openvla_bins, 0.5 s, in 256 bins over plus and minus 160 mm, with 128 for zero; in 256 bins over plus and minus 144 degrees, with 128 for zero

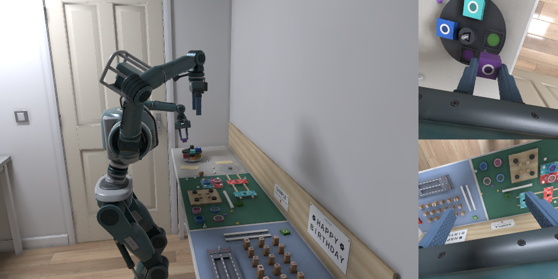R -53 -126 1306, 0 96 28, -17 -27 95, 110. L -176 -9 2191, 12 97 19, -98 14 -14, 31. Base. Camera 1551, 0 -96 -27

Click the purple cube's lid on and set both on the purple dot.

128 128 128 128 128 128 255 159 150 167 132 126 133 1 128 128 128
